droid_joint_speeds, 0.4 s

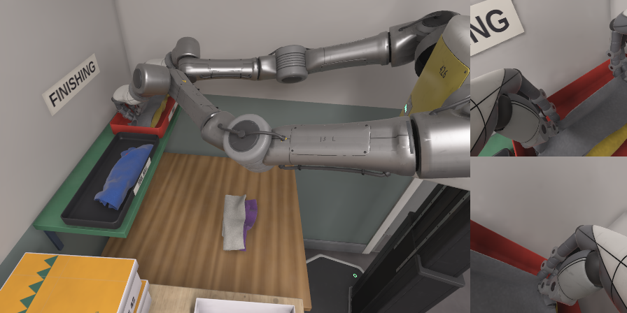R joints 68 12 -35 35 15 -43 38, 955 -131 386, 30 -1 -95, 95 2 30, 0, tips 18 45 134, 26 58 135, 7 60 136, -11 52 132. L joints 68 12 -41 46 32 -50 48, 910 26 387, 14 -29 -95, -99 -3 -13, 0, tips 18 -47 133, 26 -61 136, 6 -59 135, -11 -54 131. Torso joints 939. Base. Camera 363 647 885, 22 -71 -66, -94 -33 4

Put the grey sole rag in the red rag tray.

[-0.01, -0.05, -0.05, -0.24, -0.17, 0.46, 0.18, 1.00, 0.000, 0.000, 0.000, 0.000, 0.000, 0.000, 0.000, 0.000, 0.000, 0.000, 0.000, 0.000, 0.03, -0.06, -0.05, -0.20, -0.09, 0.20, 0.01, 1.00, 0.000, 0.000, 0.000, 0.000, 0.000, 0.000, 0.000, 0.000, 0.000, 0.000, 0.002, 0.000, 0.000, 0.000, 0.000, 0.000]
